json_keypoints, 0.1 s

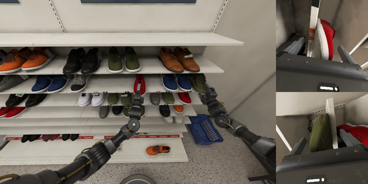R 702 -530 1048, 100 -8 3, 3 0 -100, 110. L 694 -12 1042, 98 -13 14, -14 2 99, 110. Base. Head 0 42. Camera 133 -1 1530, 74 0 -67, 0 -100 0
{"right": {"points": [582.8, -519.7, 1044.4, 700.2, -529.6, 1113.4, 704.5, -530.0, 983.5]}, "left": {"points": [576.1, 4.1, 1025.6, 684.8, -10.5, 1106.6, 702.9, -12.7, 978.3]}, "base": [0.0, 0.0, 0.000], "head": [-0.002, 0.733]}

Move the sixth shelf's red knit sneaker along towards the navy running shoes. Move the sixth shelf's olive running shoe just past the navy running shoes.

{"right": {"points": [593.0, -519.0, 1043.9, 710.2, -528.9, 1113.1, 714.7, -529.2, 983.2]}, "left": {"points": [586.9, 3.9, 1028.7, 697.1, -10.8, 1107.8, 712.8, -13.0, 979.2]}, "base": [-0.1, 0.0, 0.000], "head": [0.000, 0.733]}
